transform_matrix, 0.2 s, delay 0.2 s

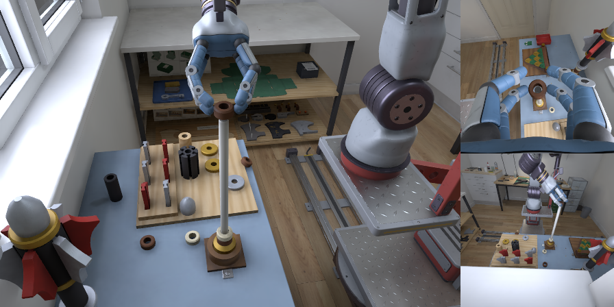R 725 161 418, 7 77 -64, 100 -10 -1, 31, tips 18 -24 147, 18 24 147, -18 24 146, -18 -24 147. Base. Camera 790 617 686, -13 -77 -63, -99 16 1
matrix: 0.073 0.995 0.066 0.725 0.634 -0.097 0.767 0.161 0.770 -0.014 -0.638 0.418; gripper: 0.031; thumb: 0.018 -0.024 0.147; index: 0.018 0.024 0.147; middle: -0.018 0.024 0.146; ring: -0.018 -0.024 0.147
base: 0.000 0.000 0.000

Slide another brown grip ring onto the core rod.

matrix: 0.073 0.995 0.067 0.725 0.632 -0.098 0.769 0.164 0.771 -0.013 -0.636 0.401; thumb: 0.018 -0.024 0.146; index: 0.018 0.024 0.146; middle: -0.018 0.022 0.147; ring: -0.018 -0.022 0.146
